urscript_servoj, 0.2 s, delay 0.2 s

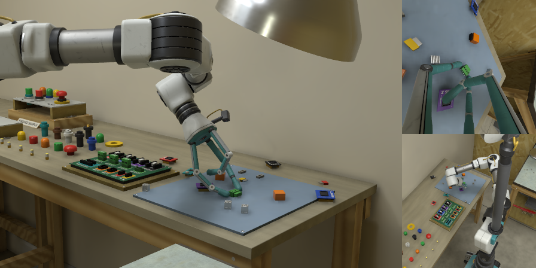R joints 107 61 -116 104 -122 104 12, 496 -499 22, 1 -71 -71, -86 -36 35, 52, tips 0 -27 199, -38 -22 123, -23 13 200. Torso joints 280. Base. Camera -448 -1244 418, 72 66 -22, 67 -74 2
servoj([1.8619, 1.0654, -2.0228, 1.8150, -2.1337, 1.8119, 0.2084])
rq_move(179)
set_thumb([0.000, -0.027, 0.199])
set_index([-0.038, -0.022, 0.123])
set_middle([-0.023, 0.013, 0.200])
set_torso([0.280])
set_base([0.000, 0.000, 0.0000])

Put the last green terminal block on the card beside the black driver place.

rq_move(196)
set_thumb([0.000, -0.018, 0.199])
set_middle([-0.015, 0.008, 0.199])
set_base([0.000, 0.000, 0.0002])
